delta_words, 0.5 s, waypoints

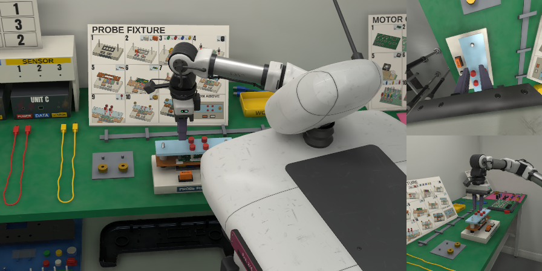R -24 1060 1442, -1 100 0, -12 0 99, 22. Camera 1205, 2 60 80, 100 -3 0

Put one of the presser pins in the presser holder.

R right 59 down 13 near 1 tipaway 0
